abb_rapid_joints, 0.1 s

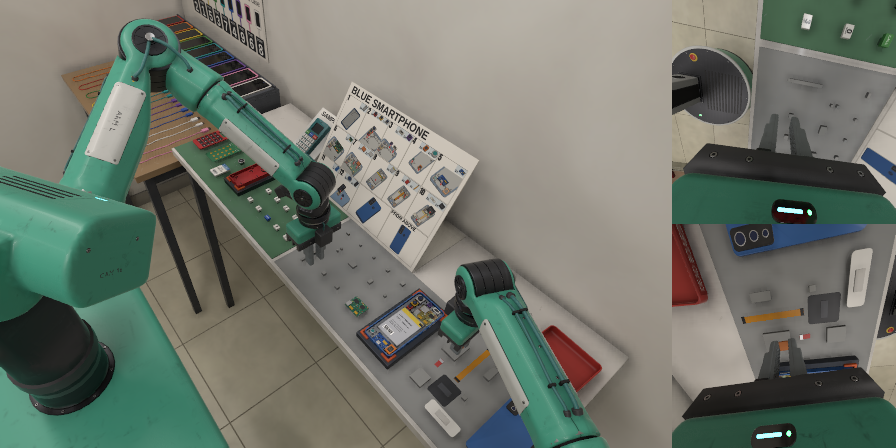R joints 82 33 -85 98 81 -89 152, 604 -124 54, 5 2 -100, -100 -3 -5, 14. L joints -55 142 41 118 105 -57 -26, 503 219 65, -1 0 -100, 100 2 -1, 17. Torso joints 604. Base. Camera 138 -329 839, 43 55 -71, 80 -61 1
T_ROB_R: MoveAbsJ [82.4,33.5,-85.0,98.3,81.5,-89.3,152.5], vmax, fine, tool0;
T_ROB_R: g_MoveTo 13.6;
T_ROB_L: MoveAbsJ [-54.8,141.6,41.2,117.9,105.4,-57.2,-26.0], vmax, fine, tool0;
T_ROB_L: g_MoveTo 17.5;
Set_torso [603.6];
Set_base [0.0,0.0,0.0];

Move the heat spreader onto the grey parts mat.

T_ROB_R: MoveAbsJ [81.9,37.1,-84.8,100.5,81.4,-89.7,151.3], vmax, fine, tool0;
T_ROB_R: g_MoveTo 12.4;
